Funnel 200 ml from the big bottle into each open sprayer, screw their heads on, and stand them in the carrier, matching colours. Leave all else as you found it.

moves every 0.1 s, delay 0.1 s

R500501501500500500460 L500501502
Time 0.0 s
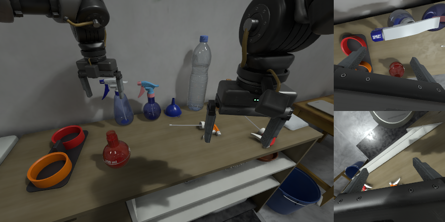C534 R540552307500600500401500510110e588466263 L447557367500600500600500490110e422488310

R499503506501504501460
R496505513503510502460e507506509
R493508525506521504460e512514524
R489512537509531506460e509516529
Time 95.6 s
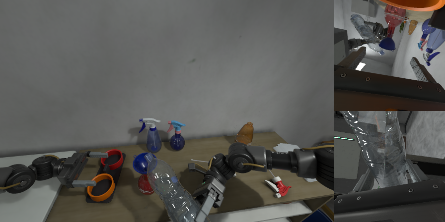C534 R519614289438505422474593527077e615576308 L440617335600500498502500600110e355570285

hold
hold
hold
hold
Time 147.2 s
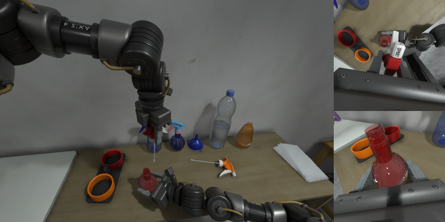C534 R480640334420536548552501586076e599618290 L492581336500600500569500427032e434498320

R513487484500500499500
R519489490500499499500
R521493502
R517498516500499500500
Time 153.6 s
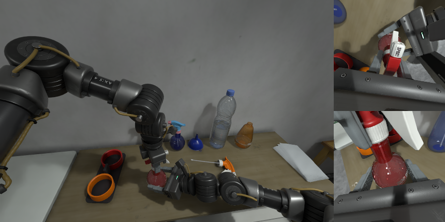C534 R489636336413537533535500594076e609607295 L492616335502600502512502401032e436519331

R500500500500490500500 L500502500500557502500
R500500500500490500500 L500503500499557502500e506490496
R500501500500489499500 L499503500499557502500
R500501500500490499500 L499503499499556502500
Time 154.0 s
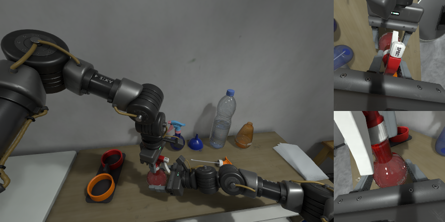C534 R488636336409536520521500598076e609603298 L492616335502600502440502420032e437516330

R500500500500490499500 L499502499499556502500e507490496
R500501501500490499500 L499503499499556502500
R501500501500490499500 L499502500499556502500
R501501501500490499500 L499503500499556503500e510488494
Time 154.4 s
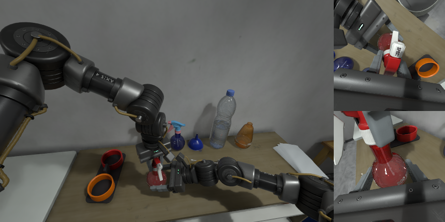C534 R488636335407537509509499600076e608599302 L492616335502600501403502475032e439514329

R501501501500490499500 L498502500499556503500
R501501501500489499500 L498503500500556503500
R501501501500490499500 L498502500500557503500e510488494
R501501501499490499500 L497503501500556503500
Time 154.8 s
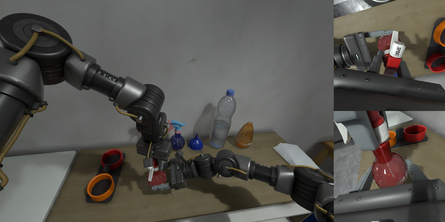C534 R488636335407537496495498600076e605595305 L492616335500600501413500549032e442510327

R501501501499490499500 L498503501499556503500
R502501501499490499500 L498503501500555503500e504496498
R502501501499490500500 L498502501500556503500
R502501501499490500500 L498502501500556502500
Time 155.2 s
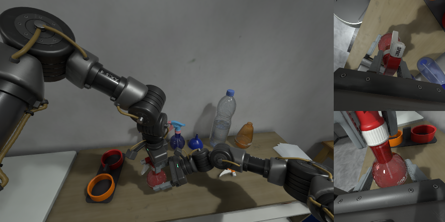C534 R488636335409537483481498598076e600591309 L492616335499600502472498596032e444509326

R501501501499490500500 L498502501500555503500
R502501501499490499500 L498503501500556502500e500499499
R502502501499490499500 L498503501500556502500
R501502501499489499500 L498503501500556502500
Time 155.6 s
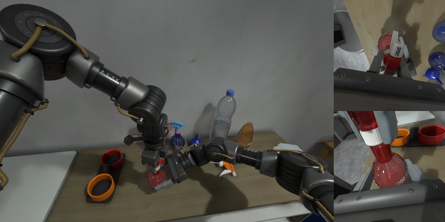C534 R488636334412538470467499595076e595587314 L491616335499600503546498589032e444508326

R501501501499489500500 L498502501500556503500e501497499
R502501500499490500500 L500502501500556502500
R502502500499490499500 L500502501500554502500
R502502500499490500500 L501502500499549502500
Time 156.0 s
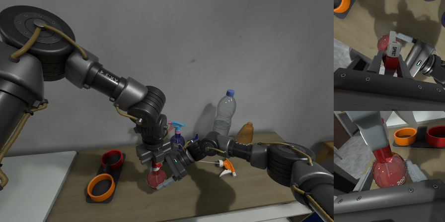C534 R489636334417537458454499589076e588583317 L491616335500600505596498527032e444508326

R501501501500491499500 L500502499499539502500
R501502500 L499501499498525502500
L499499500499512501500
R501502500500497500500 L500498500
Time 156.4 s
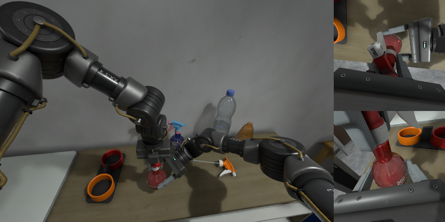C534 R489636334419538455451500587076e584581318 L491616335500600505600500502033e445507325

L501498500
L501498500
hold
hold
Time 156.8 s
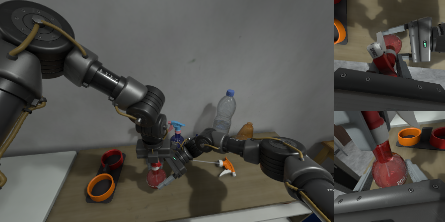C534 R489635334419538455451500587076e584581318 L491616335500600505600500502033e444507325

L500500500
hold
L500502500
R501504500500497500530
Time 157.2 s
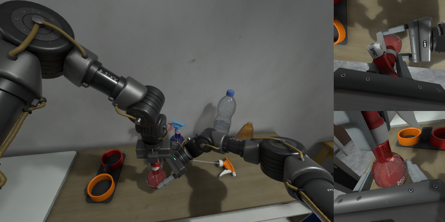C534 R489635334419538455451500587076e584581318 L491616335500600505600500502033e444507325

L500502500
hold
hold
hold
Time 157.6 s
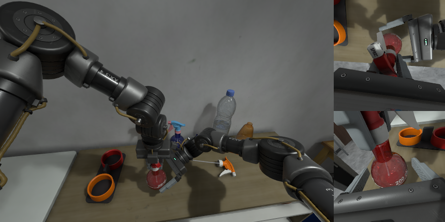C534 R489636334420538453449499586106e583580319 L491616335500600504600500498032e445507325

hold
R501501501
R506499504
R512496508
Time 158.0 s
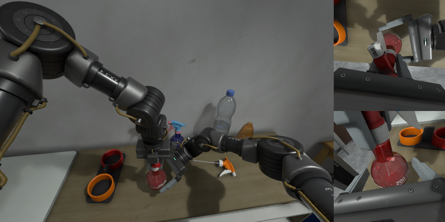C534 R490635334420538453449499586106e583580319 L491616335500600504600500499032e444507325

R522492514
R530489519500500499500 L500499501
R540490523501501494500 L495494504500496500500
R547494523502503488460 L487487508500492500500
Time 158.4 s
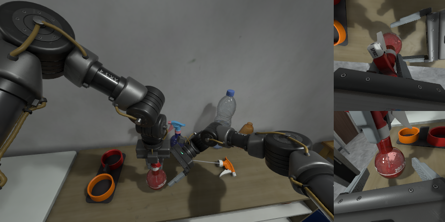C534 R501631340421540453449500586106e588573320 L491615335500600504600500500032e444506325

R557500523503506479460 L474477516499485500500
R562506522504509472460 L464470521499478500500
R569509523506512467460 L454468527500472500500
R570510523508513466463 L448473529500469499500e447495489
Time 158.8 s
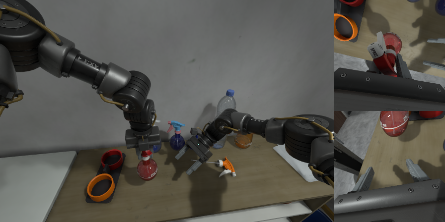C534 R525632349435567465462511592067e597558319 L478605343499600503596500528032e430501322

R573510524509515465500 L444481533499467499500e447504492
R573510524510516466500 L442488535499465500500e448514495
R572509523511517468500 L441498535500465501500e456517497
R566508521512516471500 L443507533500466501500e459525500
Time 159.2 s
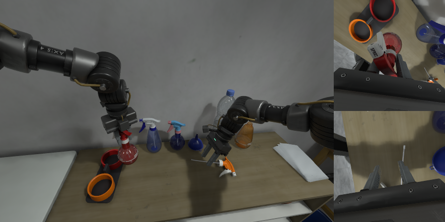C534 R557635358471595489491508599044e604545316 L452599357499600502569500572032e411506320

R553505518510513477500 L446516532500467500500
R534504512507509485500 L452522528500471500500
R517503507504504492500 L463522522500478501500
L476517514500486501500
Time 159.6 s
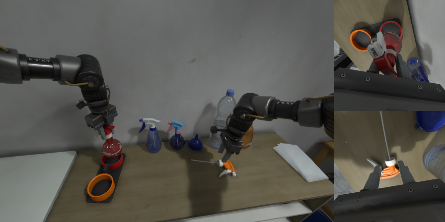C534 R570636362489599500503500600044e607541315 L435606367498600500538500592032e402516321

L490509507
L498504503500498500500
L501501501
hold
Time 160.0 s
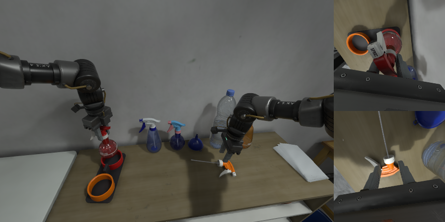C534 R570636362489599500503500600044e606541315 L433608368498600500535500594032e400518322

hold
hold
L501503501
L502507501
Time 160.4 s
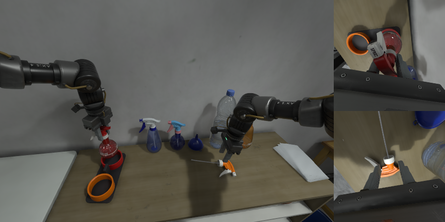C534 R570636362489599500503500600044e606541315 L433608368498600500535500594032e400518322

L502514501
L502520501
L501523501
L500523501e490518502
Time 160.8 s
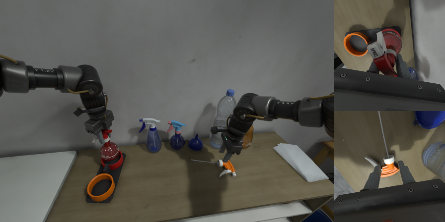C534 R570636362489599500503500600044e606541315 L434616368498600500535501594032e401522324

L499520501
L500516501
L500510501
L501506501
